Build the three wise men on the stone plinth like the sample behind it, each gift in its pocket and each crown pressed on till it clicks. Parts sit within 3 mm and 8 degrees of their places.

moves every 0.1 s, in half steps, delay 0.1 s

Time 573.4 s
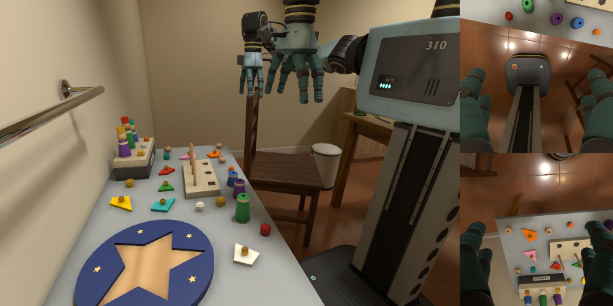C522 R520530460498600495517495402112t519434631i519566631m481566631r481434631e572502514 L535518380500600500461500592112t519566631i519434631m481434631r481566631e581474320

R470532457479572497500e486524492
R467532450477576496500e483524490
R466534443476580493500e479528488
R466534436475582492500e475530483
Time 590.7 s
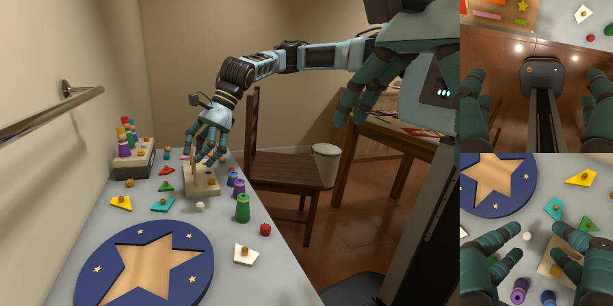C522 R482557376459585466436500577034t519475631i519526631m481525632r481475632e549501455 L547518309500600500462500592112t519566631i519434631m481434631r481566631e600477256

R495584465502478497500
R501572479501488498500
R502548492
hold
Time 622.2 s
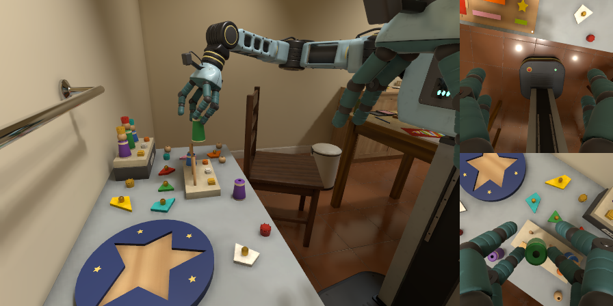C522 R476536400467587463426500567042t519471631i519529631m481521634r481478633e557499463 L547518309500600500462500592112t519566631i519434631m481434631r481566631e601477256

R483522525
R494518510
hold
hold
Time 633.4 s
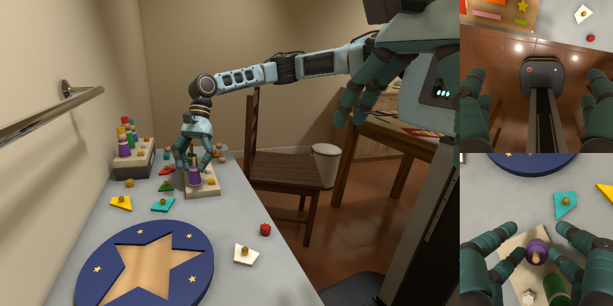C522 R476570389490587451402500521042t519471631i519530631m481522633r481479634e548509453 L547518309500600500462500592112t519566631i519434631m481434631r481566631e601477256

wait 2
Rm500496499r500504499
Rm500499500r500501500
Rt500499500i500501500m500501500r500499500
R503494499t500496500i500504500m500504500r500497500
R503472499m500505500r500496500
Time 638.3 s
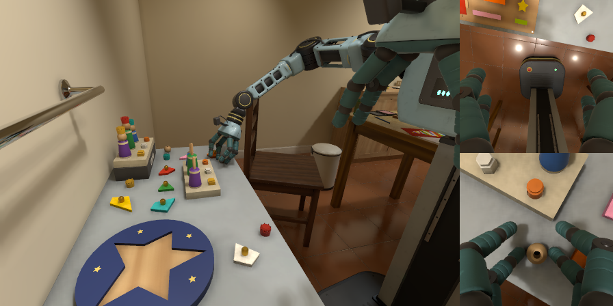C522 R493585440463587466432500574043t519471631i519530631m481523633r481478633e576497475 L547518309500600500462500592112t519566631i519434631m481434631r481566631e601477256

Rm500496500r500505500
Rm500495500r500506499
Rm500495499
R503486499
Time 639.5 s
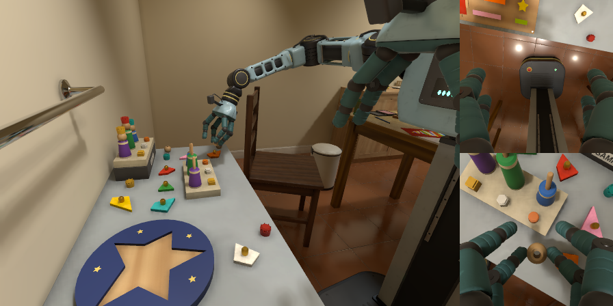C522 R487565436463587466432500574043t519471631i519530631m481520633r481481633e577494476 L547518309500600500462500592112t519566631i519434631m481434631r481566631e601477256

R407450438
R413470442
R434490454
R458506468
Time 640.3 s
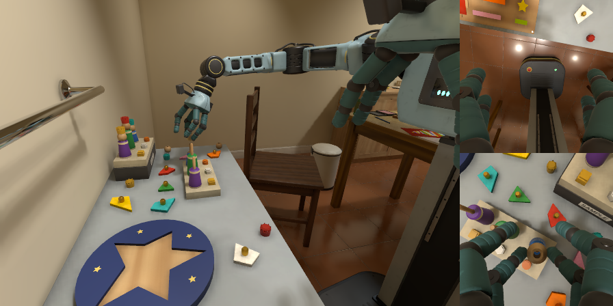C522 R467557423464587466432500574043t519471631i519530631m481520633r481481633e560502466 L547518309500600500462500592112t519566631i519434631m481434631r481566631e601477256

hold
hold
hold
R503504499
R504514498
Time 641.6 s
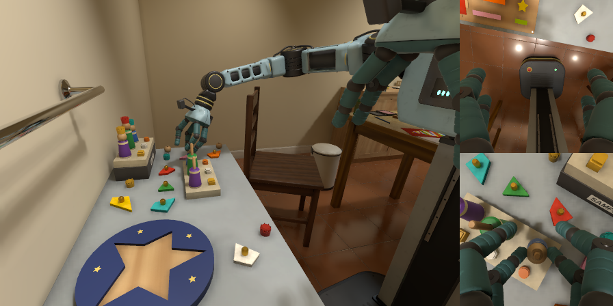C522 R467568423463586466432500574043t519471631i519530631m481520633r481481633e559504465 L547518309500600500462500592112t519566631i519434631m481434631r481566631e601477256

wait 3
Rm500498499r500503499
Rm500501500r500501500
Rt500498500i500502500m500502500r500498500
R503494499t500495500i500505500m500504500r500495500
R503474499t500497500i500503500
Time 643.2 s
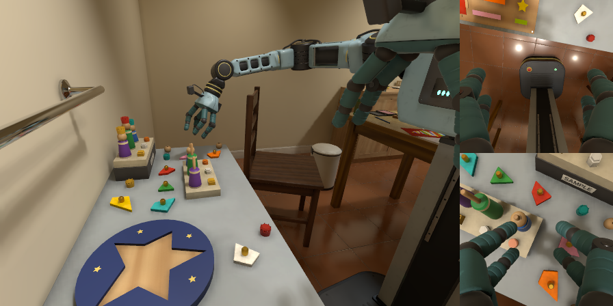C522 R473559440459586470441500581043t519471631i519530632m481530631r481470631e568498471 L547518309500600500462500592112t519566631i519434631m481434631r481566631e601477256

R554522629500524500500
R555530628503524499500
R552538624503524499500
R549548615501522498500
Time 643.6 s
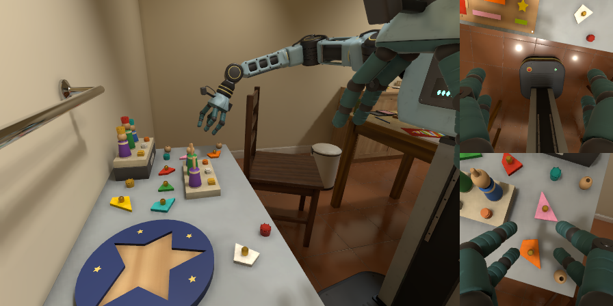C522 R482563461456586476452500588043t519471631i519530632m481529631r481471631e578494476 L547518309500600500462500592112t519566631i519434631m481434631r481566631e601477256

R542552599500520500500
R529548568
R519536539
R509522517
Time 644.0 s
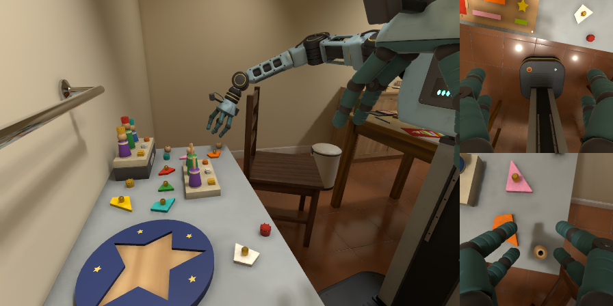C522 R487571475454586480461500592043t519471631i519530632m481529631r481471631e582492477 L547518309500600500462500592112t519566631i519434631m481434631r481566631e601477256

hold
hold
R503498499
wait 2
R504516498
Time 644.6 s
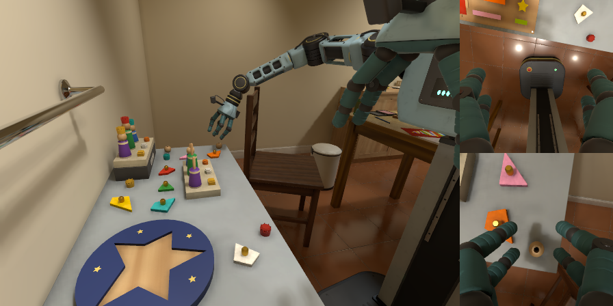C522 R488574477454587481461500592043t519471631i519530632m481529631r481471631e582493477 L547518309500600500462500592112t519566631i519434631m481434631r481566631e601477256

R504536498
R503550499
R503552499
R503544499
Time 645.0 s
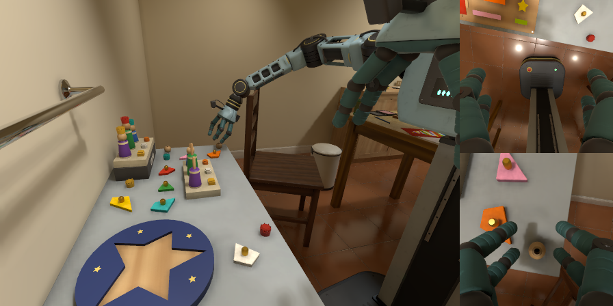C522 R488578477454586480461500592043t519471631i519530632m481529631r481471631e580494477 L547518309500600500462500592112t519566631i519434631m481434631r481566631e601477256

R503532499
R503520499
hold
hold
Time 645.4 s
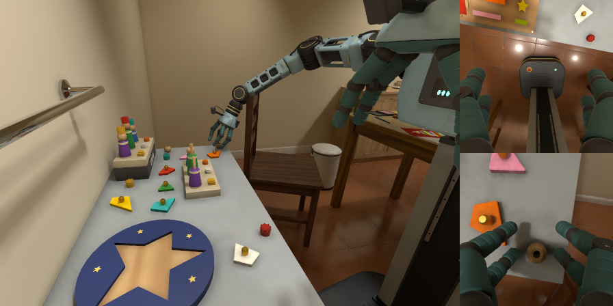C522 R488584477454586480461500592043t519471631i519530632m481529631r481471631e578496476 L547518309500600500462500592112t519566631i519434631m481434631r481566631e601477256

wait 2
Rm500496500r500505500
Rm500497501r500503501
hold
Rm500497501r500503501
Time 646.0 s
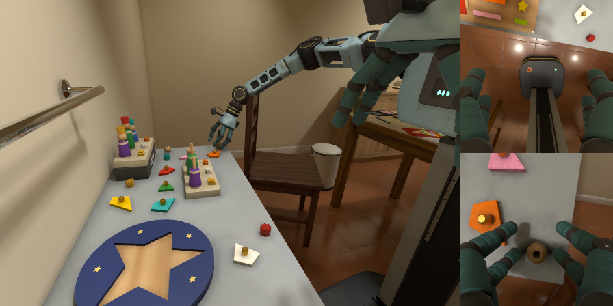C522 R488585477454587481461500592043t519471631i519530632m481527631r481473632e578496476 L547518309500600500462500592112t519566631i519434631m481434631r481566631e601477256

hold
Rm500497501r500503501
Rm500497501r500503501
Rr500504501
Rm500496501r500505500
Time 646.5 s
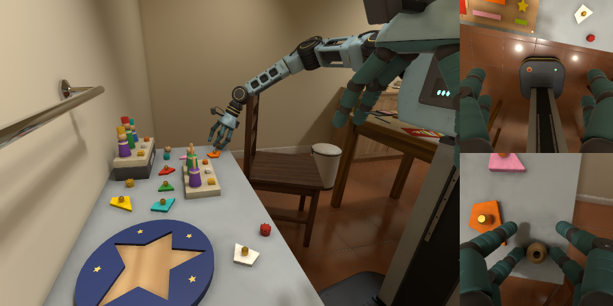C522 R488585477454587481461500592043t519471631i519530632m481524632r481476633e578496476 L547518309500600500462500592112t519566631i519434631m481434631r481566631e601477256

Rm500496500r500505499
Rm500495500r500506499
Rm500494499r500506499
hold
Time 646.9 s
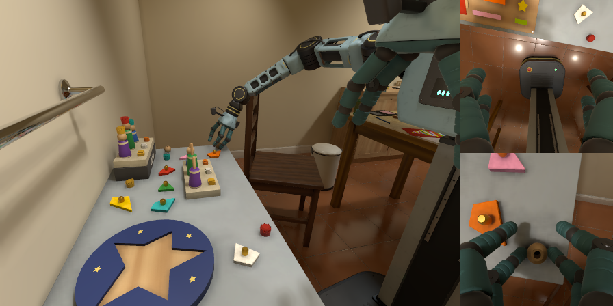C522 R488585477454587481461500592043t519471631i519530632m481521633r481480633e578496476 L547518309500600500462500592112t519566631i519434631m481434631r481566631e601477256

hold
R503472499
R500442496
R498408480
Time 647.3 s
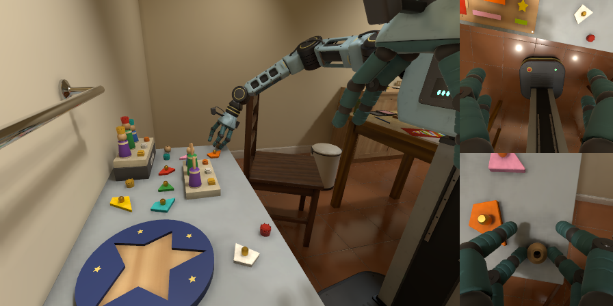C522 R488584477454587481461500592043t519471631i519530632m481521633r481481633e578496476 L547518309500600500462500592112t519566631i519434631m481434631r481566631e601477256

R492390463e533478510
R487386439
R482392417
R476406400
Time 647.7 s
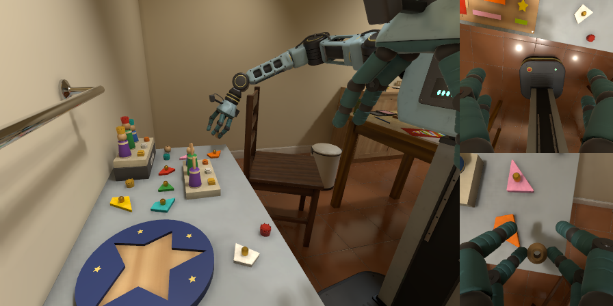C522 R487569472454587481461500592043t519471631i519530632m481521633r481481633e583492478 L547518309500600500462500592112t519566631i519434631m481434631r481566631e601477256

R472418386
R470432378
R470440373
R469450368
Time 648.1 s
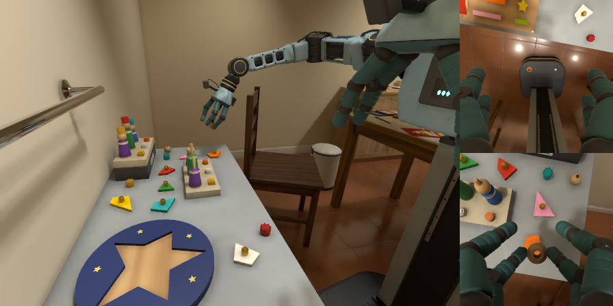C522 R482556456454587481461500592043t519471631i519530632m481521633r481481633e582491477 L547518309500600500462500592112t519566631i519434631m481434631r481566631e601477256

R470458366
R469466363
R467474362
R468484361
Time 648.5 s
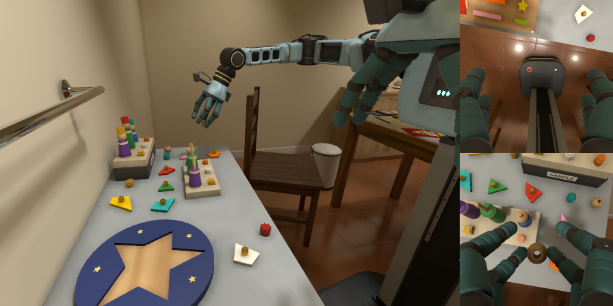C522 R477549435454587481461500592043t519471631i519530632m481521633r481481633e573495474 L547518309500600500462500592112t519566631i519434631m481434631r481566631e601477256

R468494365
R474506387
R483516415
R492520451
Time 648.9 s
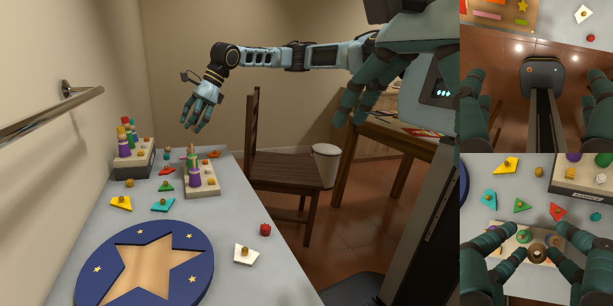C522 R472547416454587481461500592043t519471631i519530632m481521633r481481633e561501467 L547518309500600500462500592112t519566631i519434631m481434631r481566631e601477256

R499520474
R501514491
R502508497
hold
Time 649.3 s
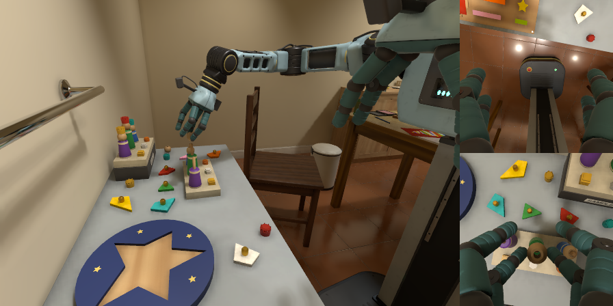C522 R470551408454587481461500592043t519471631i519530632m481521633r481481633e557503464 L547518309500600500462500592112t519566631i519434631m481434631r481566631e601477256

hold
hold
R503506499
R502514501
R502524501
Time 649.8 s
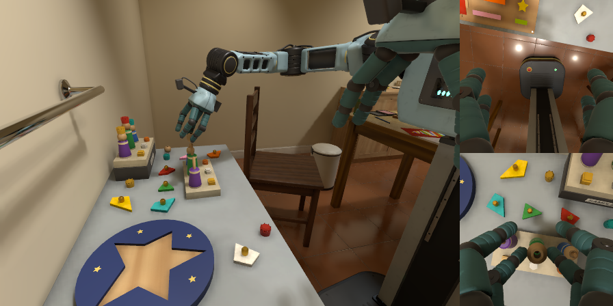C522 R470551408454587481461500592043t519471631i519530632m481521633r481481633e558504464 L547518309500600500462500592112t519566631i519434631m481434631r481566631e601477256

R503530499
R503538499
R503542499e494506494
R503538499e496506495
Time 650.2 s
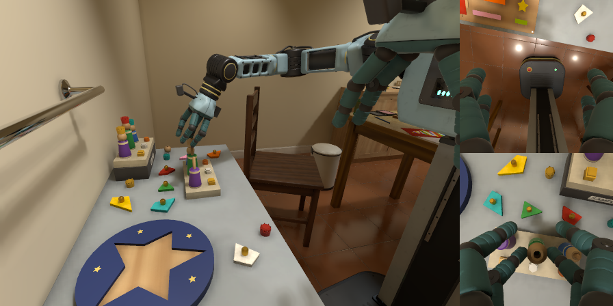C522 R470556408454587481461500592043t519471631i519530632m481521633r481481633e557505463 L547518309500600500462500592112t519566631i519434631m481434631r481566631e601477256

R503528499e494504494
R503516499e494504494
Re498498499
hold
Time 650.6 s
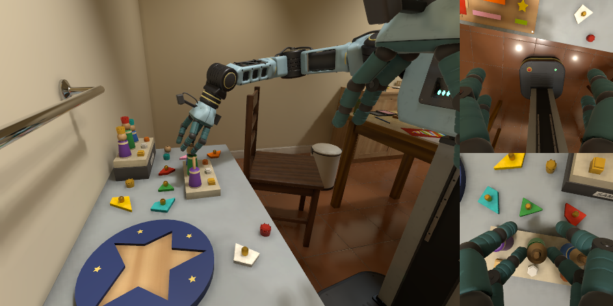C522 R470562408454587481461500592043t519471631i519530632m481520633r481481633e557505463 L547518309500600500462500592112t519566631i519434631m481434631r481566631e601477256

hold
hold
hold
hold
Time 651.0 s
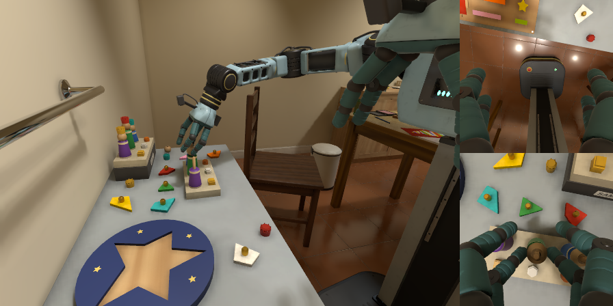C522 R470562408454586481461500592043t519471631i519530632m481521633r481481633e557505463 L547518309500600500462500592112t519566631i519434631m481434631r481566631e601477256

Rm500498499r500503499
Rm500501500r500501500
Rt500498500i500502500m500502500r500498500
R503494499t500495500i500505500m500504500r500495500
R503474499t500497500i500503500m500504500
R503450499t500502500i500499500m500506499r500494499
R502430504i500497500m500508498r500491498
R506424513m500506498r500493498
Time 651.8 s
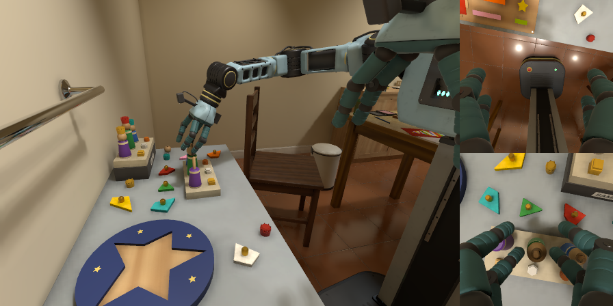C522 R470560408454587481461500592049t519468631i519533631m481524633r481477634e557504463 L547518309500600500462500592112t519566631i519434631m481434631r481566631e601477256

R512440539i500498500m500503499r500496499
R518464568m500500499r500500499
R525494596
R529516612
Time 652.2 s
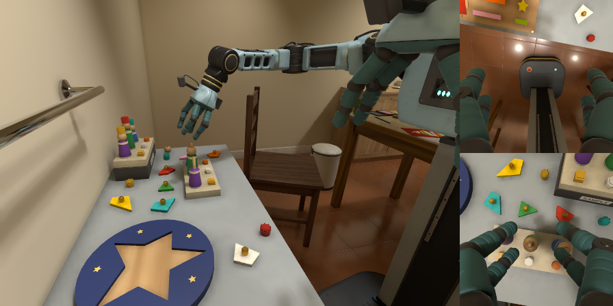C522 R471550413454586481461500592043t519471631i519530632m481530632r481470632e560501466 L547518309500600500462500592112t519566631i519434631m481434631r481566631e601477256

R530536618
R528550614
R525566599
R521574582
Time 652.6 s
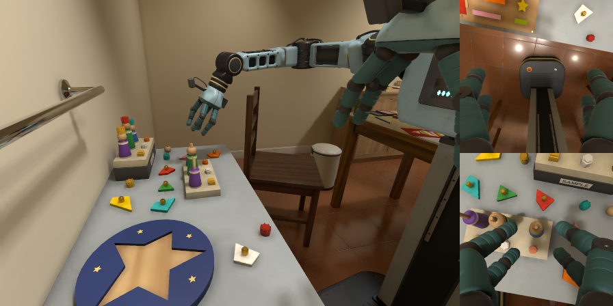C522 R475554430454586480461500592042t519471631i519530632m481529631r481471631e570497473 L547518309500600500462500592112t519566631i519434631m481434631r481566631e601477256

R516574556
R510564534
R507542516
hold
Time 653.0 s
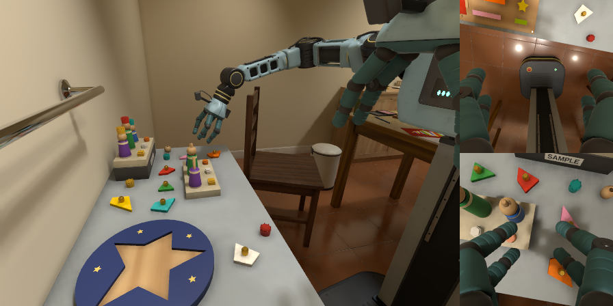C522 R478564441454586480461500592042t519471631i519530632m481529631r481471631e573496474 L547518309500600500462500592112t519566631i519434631m481434631r481566631e601477256

hold
hold
hold
B502497500
B509489500
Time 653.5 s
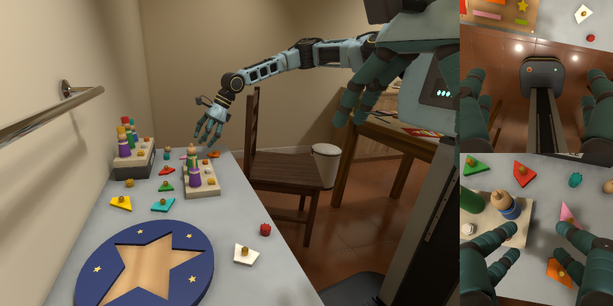C522 R478569442454587481461500592042t519471631i519530632m481529631r481471631e573496474 L547518309500600500462500592112t519566631i519434631m481434631r481566631e601477256

B518478500
B527467500
B534458500
B538453499
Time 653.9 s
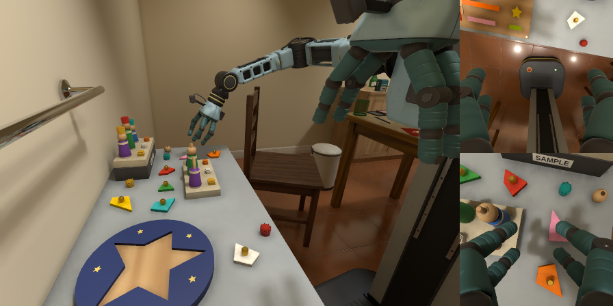C522 R472568445453586481461499592042t519471631i519530632m481529631r481471631e564497479 L541518312500600500462500592112t519566631i519434631m481434631r481566631e591477261

B539452499
B537455499
B532461500
B525469500
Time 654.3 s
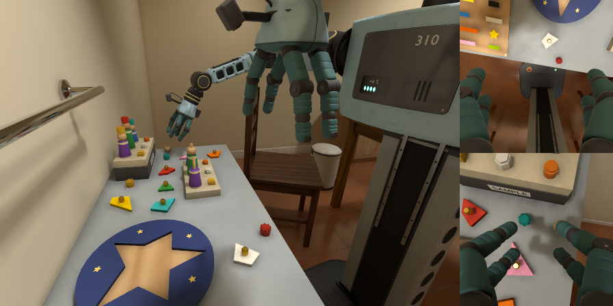C522 R447569460454587481462500592042t519471631i519530632m481529631r481471631e542496491 L515518327500600500462500592112t519566631i519434631m481434631r481566631e569477273

B516479500
B507491500
hold
hold
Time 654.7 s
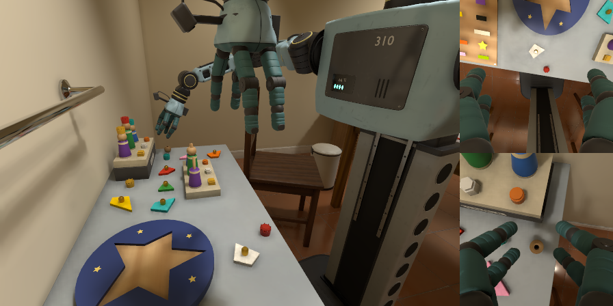C522 R436569465454587481461500592042t519471631i519530632m481529631r481471631e532496497 L504518333500600500462500592112t519566631i519434631m481434631r481566631e559477279

hold
hold
hold
hold
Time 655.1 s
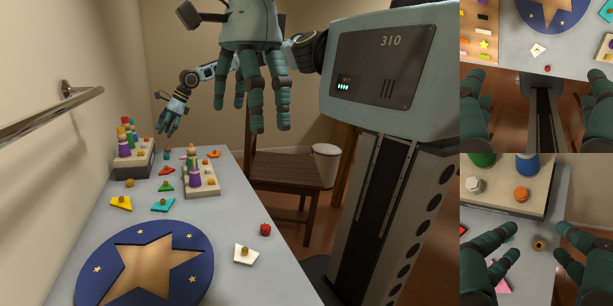C522 R437568465454587481462500592042t519471631i519530632m481529631r481471631e532496497 L505518332500600500462500592112t519566631i519434631m481434631r481566631e559477279

hold
hold
hold
hold
